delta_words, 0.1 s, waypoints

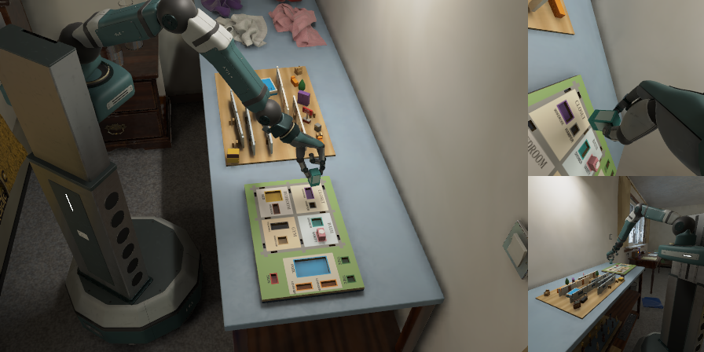R 154 1080 1049, 17 86 -49, 95 -1 31, 12, tips 15 29 124, 16 67 125, 7 44 63. Base. Camera 1214, 0 72 69, 100 0 0

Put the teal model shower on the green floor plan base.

R right 3 down 5 near 35 ccw 1 close 12t501510497i501490497m500500500 B500500500
